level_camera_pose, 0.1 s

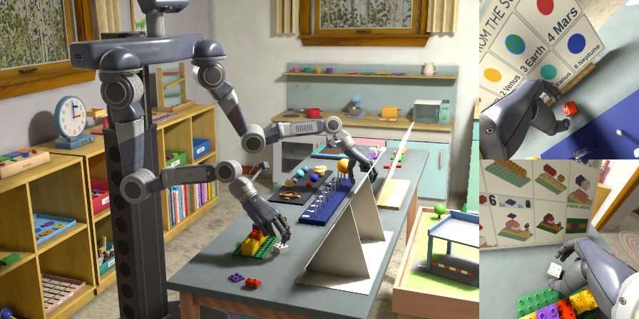R 97 653 1519, 33 93 18, 54 -3 -84, 47, tips 15 16 124, 24 77 125, 6 78 125, -10 40 66, -21 39 60. L 439 651 2002, 5 100 6, -89 2 46, 46, tips 15 -16 124, 23 -77 126, 6 -77 125, -10 -40 66, -21 -40 59. Base. Camera 1444, -1 27 96, 100 3 0
R524663630533593518554497416047t500500500i500500500m500500500r500500500l500500500 L610663750505600506411502546046t500500500i500500500m500500500r500500500l500500500 B500500500

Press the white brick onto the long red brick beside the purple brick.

Ri500501500l499500500 L610664751505600506411502546046
